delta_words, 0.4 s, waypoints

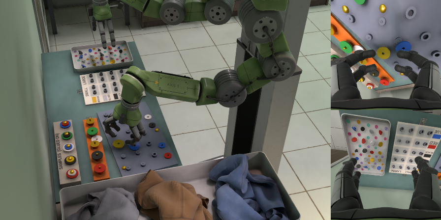R -248 1010 1659, 0 100 0, 38 0 -92, 126, tips 18 -74 147, 18 74 147, -18 74 147, -18 -74 147. L -145 1123 1176, -22 98 0, 89 20 -42, 42, tips 18 29 130, 18 -29 130, -18 -29 131, -18 28 130. Base. Camera 1174, 0 65 76, 100 0 0

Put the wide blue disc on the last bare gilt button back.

R right 1r500500500 L right 29 down 4 near 20 tipnear 4 cw 8 tipleft 2t500500500i500500500m500500500r500499500 B500500500
